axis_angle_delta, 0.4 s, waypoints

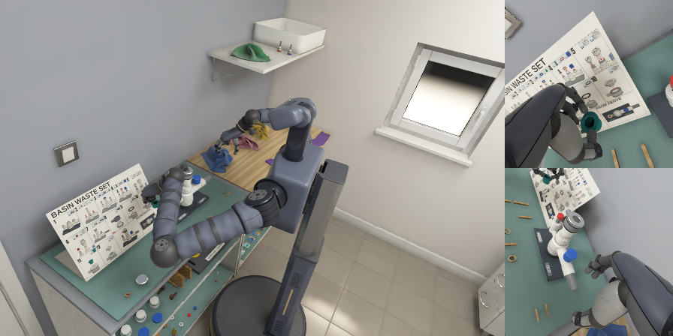R 408 -238 284, 0 0 -100, 83 56 0, 67, tips 15 6 125, 24 88 125, 6 87 126, -10 40 66, -22 39 60. L 534 180 203, 0 0 -100, -100 -4 0, 18, tips 17 -23 106, 17 -69 108, 6 -44 64, -10 -42 57, -22 -41 52. Base. Camera -96 983 1131, 23 -79 -57, -92 -37 14

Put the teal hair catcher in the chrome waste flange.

right position: 0.0 0.0 0.0; gripper: 6.7; thumb: 0.0 -0.1 0.0; index: 0.0 0.0 0.0; middle: 0.0 0.0 0.0; ring: 0.0 0.0 0.0; little: 0.0 0.0 0.0
left position: -0.4 -10.8 4.5; rotation: 0.02 -0.01 -1.00 6.8; gripper: 0.3; thumb: -0.1 -0.2 -0.1; index: 0.1 0.5 -0.2; middle: 0.0 0.0 0.0; ring: 0.0 0.0 0.0; little: 0.0 0.0 0.0
base: 0.0 0.0 0.0
